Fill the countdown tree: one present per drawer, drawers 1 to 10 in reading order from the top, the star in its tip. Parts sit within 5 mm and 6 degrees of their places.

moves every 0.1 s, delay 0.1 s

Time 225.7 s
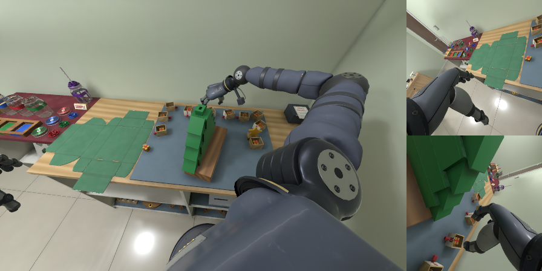C550 R513614401493588548401502483062t515509625i524585625m506585625r490540566l479539559e593551330 L397570277500600500566500425096t515512623i521394624m504394625r487393622l472396602e372531188 E458550

R506525516508490502500
R505522514507492502500
R504519513507493502500
R503516511506493502500
R502513509504494502500
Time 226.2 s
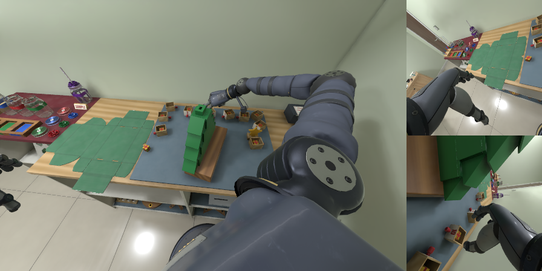C550 R515626409482581557405501469062t515509625i524585625m506585625r490540566l479539559e588552334 L397570277500600500566500425096t515512623i521394624m504394625r487393622l472396602e372531188 E458550

R501511507504495502500e494508504 Le500500500
R501510506504496502500e495510503
R502509505502497501500e496506502
R501505504502498501500e497505501
R500503502
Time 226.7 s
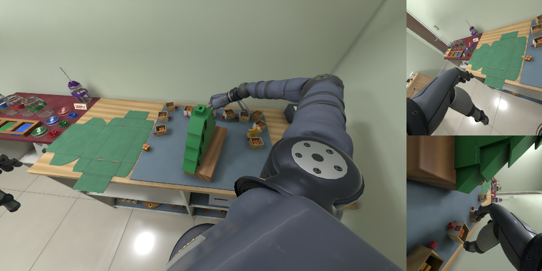C550 R516630412476577559407500463062t515509625i524585625m506585625r490540566l479539559e586555336 L397570277500600500566500425096t515512623i521394624m504394625r487393622l472396602e372531188 E458550

hold
hold
hold
R500500500500499500500
hold
R500500500500500500500
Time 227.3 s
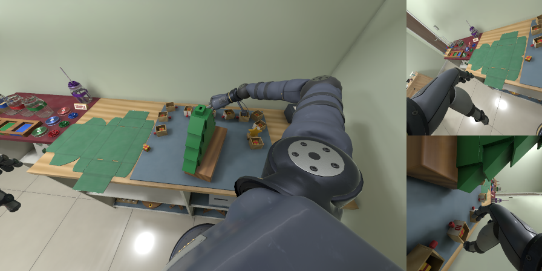C550 R516631413476577560408500462062t515509625i524585625m506585625r490540566l479539559e585556337 L397571277500600500566500425096t515512623i521394624m504394625r487393622l472396602e372531188 E458550

hold
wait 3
R500500502
hold
hold
hold
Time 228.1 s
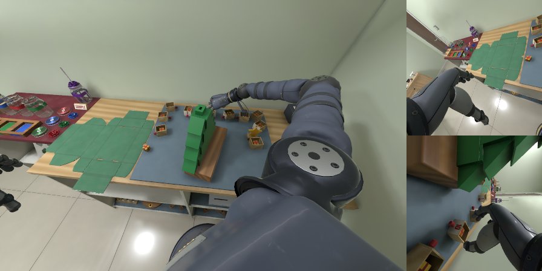C550 R516631413476577560408500462062t515509625i524585625m506585625r490540566l479539559e585556337 L397571277500600500566500425096t515512623i521394624m504394625r487393622l472396602e372531188 E458550

R499504501
R499510503
R498517505
R497522506
R497521506
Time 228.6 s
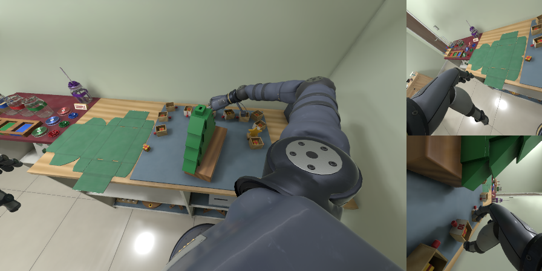C550 R515637415476577560408500462062t515509625i524585625m506585625r490540566l479539559e581559339 L397570277500600500566500425096t515512623i521394624m504394625r487393622l472396602e372531188 E458550

R498517504
R499510502
R500504502500500500500
R500501501
hold
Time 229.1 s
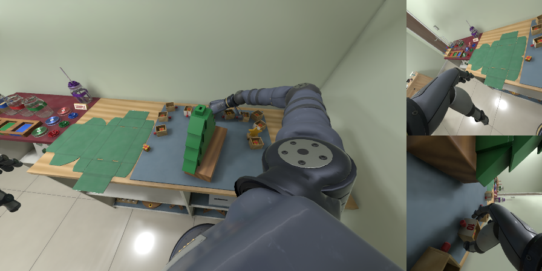C550 R515643417476577559408500462062t515509625i524585625m506585625r490540566l479539559e578564340 L397570277500600500566500425096t515512623i521394624m504394625r487393622l472396602e372531188 E458550

hold
R500500500
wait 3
Rt500507500i500492500m500492500
Rt500511500i500488500m500488500
Rt500511500i500489500m500489500
Rt500503500i500498500m500498500
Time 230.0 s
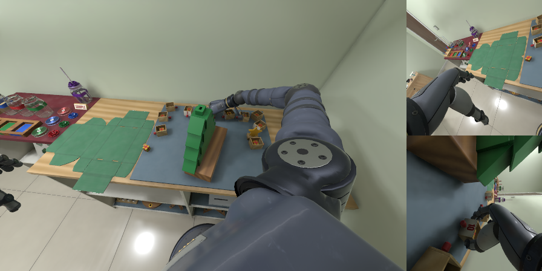C550 R515643417476577559408500462047t515515625i524577626m507577626r490540566l479539559e578564340 L397571277500600500566500425096t515512623i521394624m504394625r487393622l472396602e372531188 E458550

Rt501514497i499495499m500495498r500500498l500500498
Rt502526494i499490498m499490496r500500497
Rt502529492i499487497m499487495l500500497
Rt502530492i499483496m499484495r500500497
R500498499i499483497m500484496r500500497l501501498e503504498
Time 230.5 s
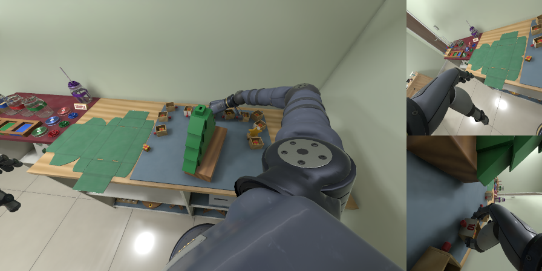C550 R515643417476577559408500462044t515518624i524577625m506577625r490540563l479540557e578564340 L397571277500600500566500425096t515512623i521394624m504394625r487393622l472396602e372531188 E458550

R500494499l501501498
R500487498500501500500r500500497l501501498
R498477497500503501500t502528493i498485497m499485496l500500498
R497468494500505501500t502526493i498486497m499486496r500501497l500500498e517488491
R496462491501508501500t502525495i498487498m499487497r500501497l500500498
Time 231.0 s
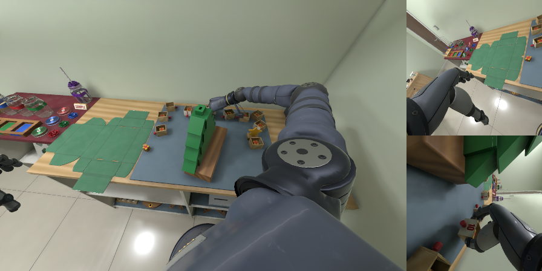C550 R514636416477577560406500465044t515517624i524576625m506576625r490540559l479541554e582562338 L397570277500600500566500425096t515512623i521394624m504394625r487393622l472396602e372531188 E458550

R495461490501509500500t501524495m500488497l500501498
R494463489500509501500t501523495i499488498r500501498
R494467490500509501500m500489497l500501499
R494470490500508500500t501522495i499489498r500501499
R493471490500508500500t501523495r499502499
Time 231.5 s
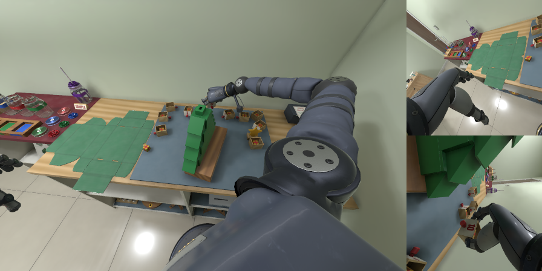C550 R511615410487576564402499481045t515517624i523576625m507576625r490542556l478542551e592554331 L397571277500600500566500425096t515512623i521394624m504394625r487393622l472396602e372531188 E458550

R493472490500509500500i499488498
R492472489499510500500t501525495m499488497
R490471487499510500500i499487498
R489469486500511500500
R487466484500513500500
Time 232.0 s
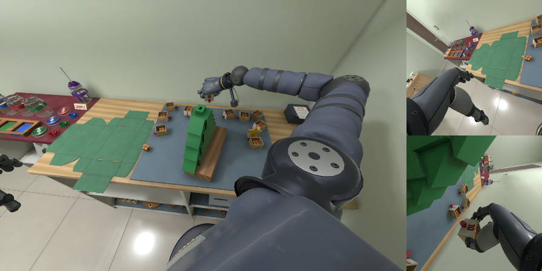C550 R507601404498576565400499497044t515517624i523576626m506576625r490543556l478542551e595552329 L397570277500600500566500425096t515512623i521394624m504394625r487393622l472396602e372531188 E458550

R484465481500515500500
R480464479500518500500
R476464475500521500500
R472466471500523500500e466495526 Le500500500
R468470467500526500500
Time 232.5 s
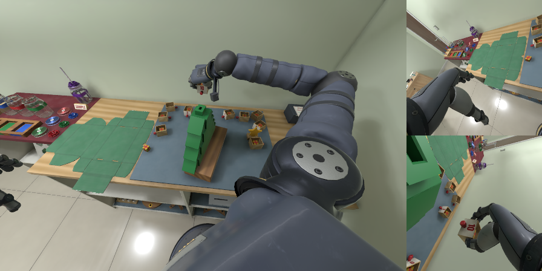C550 R496580391521576562406499533044t514517624i523576626m506576625r490543556l478542551e586550336 L397570277500600500566500425096t515512623i521394624m504394625r487393622l472396602e372531188 E458550

R465476464500528500500t502524495i499488498
R462487461499530500500e423487533
R461497459499532500500e412484526
R463506460499532499500e413482516
R468516462499529499500e423470504
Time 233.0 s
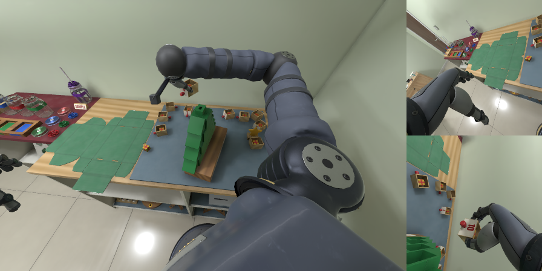C550 R479573372547576544433498575044t514517624i523576626m506576625r490543556l478542551e555545350 L397570277500600500566500425096t515512623i521394624m504394625r487393622l472396602e372531188 E458550

R473523466500527499500e432456493
R478530469500528499500e434459485
R482537469500529500500e437476482
R485544471500528500500e443496483
R489550474499527500500e450506484
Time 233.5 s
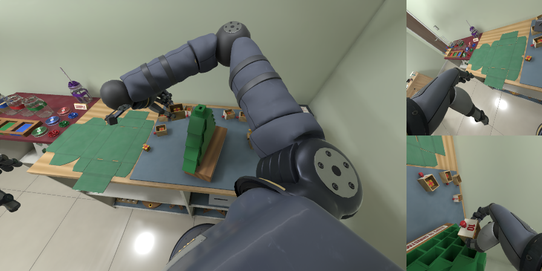C550 R466591352565575511485499599044t514517624i523576626m506576625r490543556l478542551e511528345 L397570277500600500566500425096t515512623i521394624m504394625r487393622l472396602e372531188 E458550

R495554477499525501500e456507483
R501554479500524501500e463510484
R505552482500522501500e475521491
R507547485500519502500e486528498
R507536491499514502500
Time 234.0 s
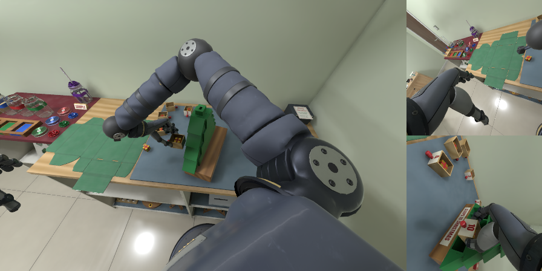C550 R466620340562576482528499596044t514517624i523576626m506576625r490543556l478542551e494538340 L397570277500600500566500425096t515512623i521394624m504394625r487393622l472396602e372531188 E458550

R505523495499508501500
R503510497500504500500
R501502498
hold
hold
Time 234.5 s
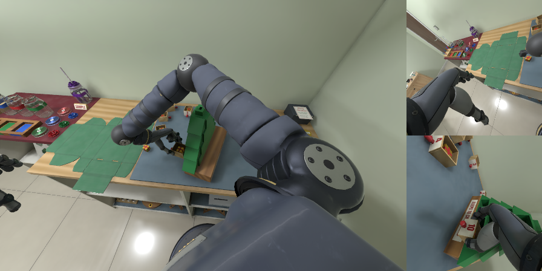C550 R468626338560576477536500593044t514517624i523576626m506576625r490543556l478542551e493543340 L397571277500600500566500425096t515512623i521394624m504394625r487393622l472396602e372532188 E458550

hold
hold
hold
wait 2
R501500500
R503500499500499501500
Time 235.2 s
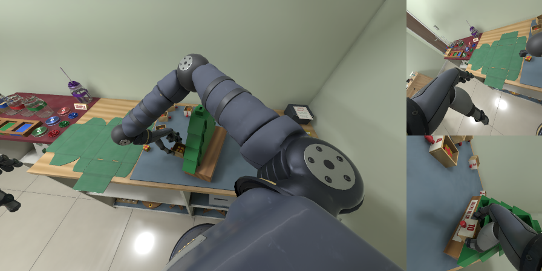C550 R468626338560576477536500593044t514517624i523576626m506576625r490543556l478542551e494542340 L397571277500600500566500425096t515512623i521394624m504394625r487393622l472396602e372531188 E458550

R505500499
R505500498500499501500
R505500498
R506500498
R506500498
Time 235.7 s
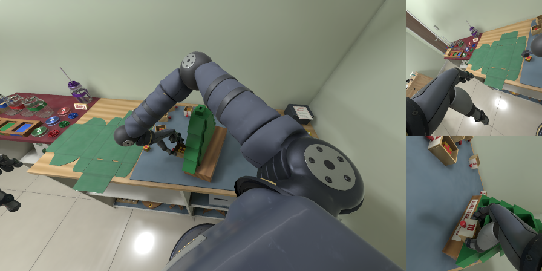C550 R470626337560577478534500594044t514517624i523576626m506576625r490543556l478542551e495542341 L397571277500600500566500425096t515512623i521394624m504394625r487393622l472396602e372531188 E458550

R506500498
R505500498
R505500498
R506500498
R506499498
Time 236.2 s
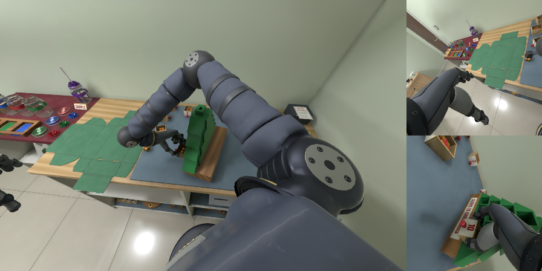C550 R473626336560577478534500594044t514517624i523576626m506576625r490543556l478542551e497541342 L397571277500600500566500425096t515512623i521394624m504394625r487393622l472396602e372531188 E458550

R506499498
R505500498
R505500498
R505500498
R505500498
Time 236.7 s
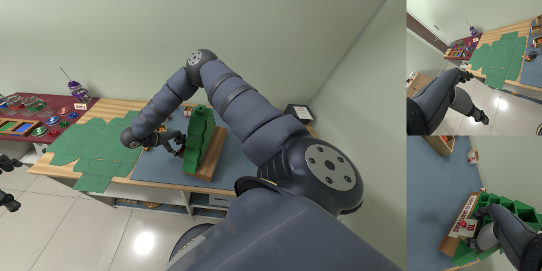C550 R476626335560577478534500594044t514517624i523576626m506576625r490543556l478542551e500541343 L397571277500600500566500425096t515512623i521394624m504394625r487393622l472396602e372531188 E458550

R504500499
hold
R501500499
hold
hold
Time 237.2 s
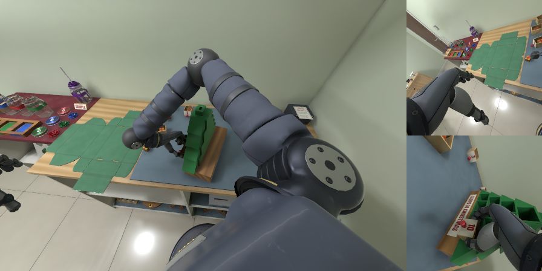C550 R477626334560577478534500594044t515517624i523576626m506576625r490543556l478542551e500541343 L397571277500600500566500425096t515512623i521394624m504394625r487393622l472396602e372531188 E458550

Rt502519496i499490498m500491497
Rt501507499i500496499m500496499
Rt500499500i500501500m500501500
Rt500498500i500502500m500502500
Rt500498500i500503500m500503500
Rt500497500i500504500m500504500
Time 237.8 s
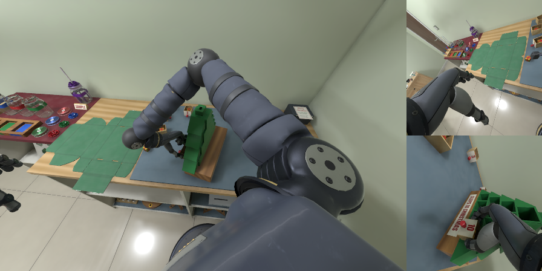C550 R477626334560577478534500594050t515514624i524578625m506578625r490543556l478542551e500541343 L397571277500600500566500425096t515512623i521394624m504394625r487393622l472396602e372531188 E458550

Rt500495500i500505500m500506500r500499502l500500502
Rt500497500m500504500r500498506l501498505
Rr500499504l500499503
Rr501497504l501498505
Rr500498504
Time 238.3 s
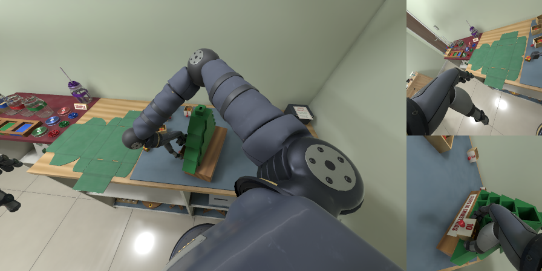C550 R477626334560577478534500594058t515510624i524583625m506583625r490541560l478540555e500541343 L397571277500600500566500425096t515512623i521394624m504394625r487393622l472396602e372531188 E458550

R496499502l501499504
R490499504r500500502l500500502
R482501505r500501502
R476503505l500500501
R474507500500501500500
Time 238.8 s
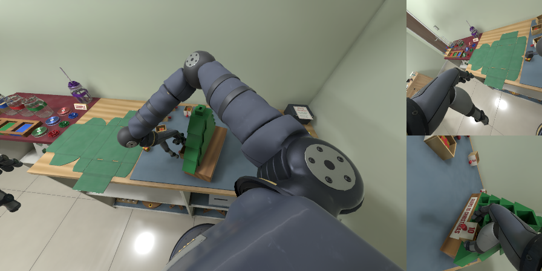C550 R472627336560577478534500594058t515510624i524583625m506583625r490540565l478539559e497542342 L397570277500600500566500425096t515512623i521394624m504394625r487393622l472396602e372531188 E458550

R477510493r500500501
R484513488e483510489
R492513485
R499508487500501500500
R504502492
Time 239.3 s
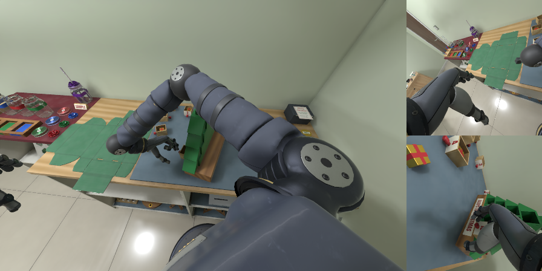C550 R463632331560577477535500594058t515510624i524583625m506583625r490540566l478539560e488547337 L397571277500600500566500425096t515512623i521394624m504394625r487393622l472396602e372531188 E458550

R507499496500500500500
R509497497
R511497496
R513498495
R512499496
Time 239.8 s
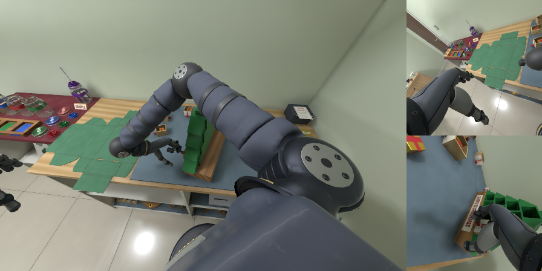C550 R468632328560577477536500593058t515510624i524583625m506583625r490540566l478539560e491547338 L397570277500600500566500425096t515512623i521394624m504394625r487393622l472396602e372531188 E458550

R510500497
R506500498
R503500498
R502500499
hold
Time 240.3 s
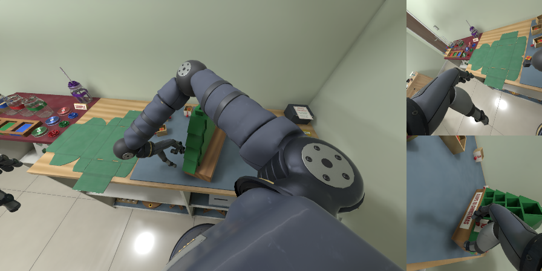C550 R471631327560577477536500593058t515510624i524583625m507584625r490540566l478539560e493546339 L397571277500600500566500425096t515512623i521394624m504394625r487393622l472396602e372531188 E458550

hold
R498499501t500498500i500502500m499502500
R494499503
R486498507500499500500i500502500
R478497513500497500500
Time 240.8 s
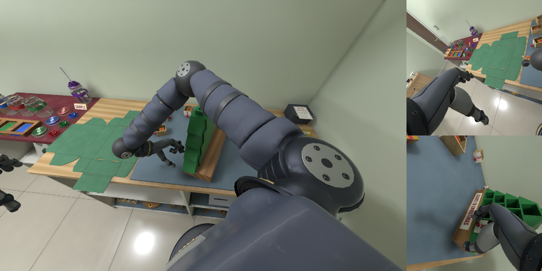C550 R468631329560577477535500594062t515508624i524585625m506585625r490540566l478539560e491546338 L397570277500600500566500425096t515512623i521394624m504394625r487393622l472396602e372531188 E458550

R470497521500494500500e485500489
R466496529500491500500e483499487
R463494535500488500500e485499487
R463493538501485500500e485501487
R464493541501484501500e490506491
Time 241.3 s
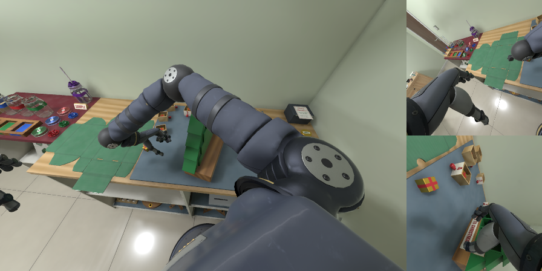C550 R450628346564576488517500598062t515508624i524585625m506585625r490540566l478539560e482547332 L397570277500600500566500425096t515512623i521394624m504394625r487393622l472396602e372531188 E458550

R466494543500483501500e494512495
R469497544500482500500e497518498 Le500501500
R472501545501481500500e499522498
R477506544501482501500e499523499
R481511540501484501500e500523497
